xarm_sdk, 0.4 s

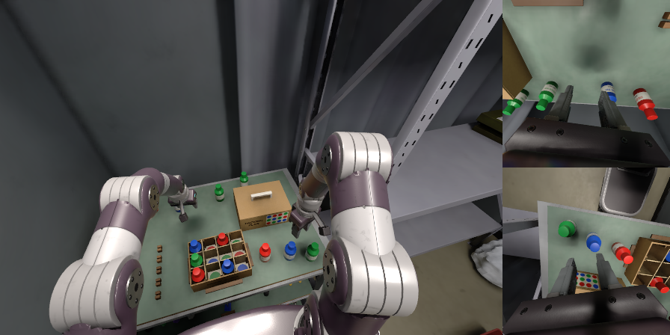R 366 -290 201, 0 0 -100, -36 93 0, 38. L 615 98 153, 34 -6 -94, 16 99 -1, 48. Base. Camera 23 -22 885, 70 -18 -69, -25 -97 0
right.set_servo_cartesian([365.7, -290.0, 201.0, -179.8, 0.1, -158.8])
right.set_gripper_position(342)
left.set_servo_cartesian([615.4, 98.5, 153.0, -179.5, 20.3, 171.2])
left.set_gripper_position(432)
base.move(0.0, 0.0, 0.0)

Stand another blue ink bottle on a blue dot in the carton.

right.set_servo_cartesian([365.8, -289.9, 200.9, -179.7, 0.0, -158.9])
left.set_servo_cartesian([696.1, 155.7, 153.6, -179.8, 20.2, 177.1])
base.move(0.1, 0.0, 0.0)
